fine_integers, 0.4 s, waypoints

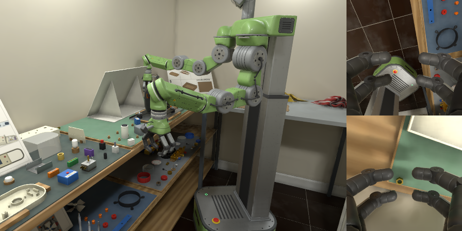R 544 -607 868, 0 1 -100, 20 98 1, 23, tips 18 -21 130, 18 18 130, -18 19 130, -18 -19 130. L 496 388 827, 1 -2 -100, 71 -71 2, 35, tips 18 26 131, 18 -25 131, -18 -26 131, -18 25 130. Base. Camera 525 1252 1248, -10 -95 -29, -100 9 2
54361,-60660,86796,-3124,-31211,-194,2302,1823,-2105,13009,1842,1797,13021,-1842,1863,12997,-1842,-1873,12990,49553,38803,82709,28797,11901,46,3492,1837,2586,13094,1842,-2506,13063,-1842,-2567,13058,-1842,2541,13037,0,0,0

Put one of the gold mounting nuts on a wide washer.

54313,-61743,86657,-2582,-31292,-29,2269,1823,-1905,13109,1842,1997,13121,-1842,1963,13097,-1842,-1973,13090,49557,38855,82650,28791,11896,46,3562,1837,2580,13094,1842,-2529,13070,-1842,-2576,13049,-1842,2502,13088,-1,1,0
